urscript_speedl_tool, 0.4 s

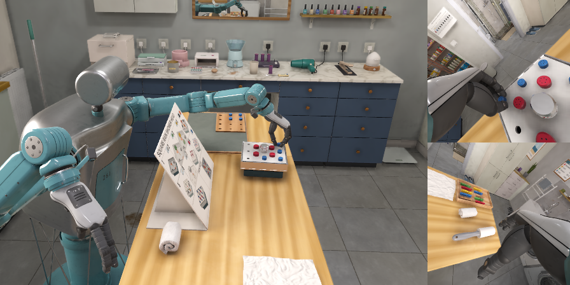R -229 516 573, 0 100 0, 71 0 -71, 96, tips 15 -12 123, 21 106 124, 4 106 125. L 272 669 1366, 0 100 0, -99 0 13, 9, tips 15 -34 124, 24 -57 125, 5 -60 125. Base. Camera 1588, 0 44 90, 100 -1 0

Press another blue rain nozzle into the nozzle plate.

speedl(in_tool([0.000, 0.000, 0.000, 0.00, 0.00, 0.00]), a=5) # right
rq_move(0) # right
set_thumb([0.000, 0.000, 0.000]) # right
set_index([0.000, 0.000, 0.000]) # right
set_middle([0.000, 0.000, 0.000]) # right
speedl(in_tool([0.001, 0.000, -0.014, -0.01, 0.00, 0.02]), a=5) # left
rq_move(209) # left
set_thumb([0.000, 0.013, 0.001]) # left
set_index([0.001, -0.012, 0.001]) # left
set_middle([0.000, -0.013, 0.001]) # left
set_base([0.000, 0.000, 0.000])
